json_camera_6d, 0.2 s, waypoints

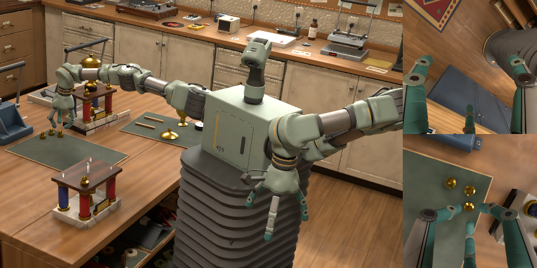R -603 -44 2258, -25 84 48, 65 -23 73, 37, tips 0 -26 146, 23 13 147, -23 13 147. L 181 209 1316, -9 91 41, -68 -36 64, 142, tips 0 82 147, 71 -41 147, -71 -41 147. Base. Camera 1019, 9 -91 -41
{"right": {"position": [-0.603, -0.044, 2.258], "rotation": [-0.718, -0.496, 0.489, 0.650, -0.225, 0.726], "gripper": 0.037, "thumb": [0.000, -0.026, 0.146], "index": [0.023, 0.013, 0.147], "middle": [-0.023, 0.013, 0.147]}, "left": {"position": [0.181, 0.209, 1.316], "rotation": [-0.725, 0.226, -0.650, -0.683, -0.359, 0.636], "gripper": 0.142, "thumb": [0.000, 0.082, 0.147], "index": [0.071, -0.041, 0.147], "middle": [-0.071, -0.041, 0.147]}, "base": [0.000, 0.000, 0.000]}

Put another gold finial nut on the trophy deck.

{"right": {"position": [-0.607, -0.003, 2.277], "rotation": [-0.715, -0.495, 0.494, 0.655, -0.228, 0.721], "gripper": 0.037, "thumb": [0.000, -0.026, 0.146], "index": [0.024, 0.014, 0.147], "middle": [-0.024, 0.013, 0.147]}, "left": {"position": [0.182, 0.209, 1.315], "rotation": [-0.725, 0.225, -0.651, -0.683, -0.360, 0.636], "gripper": 0.142, "thumb": [0.000, 0.082, 0.147], "index": [0.071, -0.041, 0.147], "middle": [-0.071, -0.041, 0.147]}, "base": [0.000, 0.000, 0.000]}
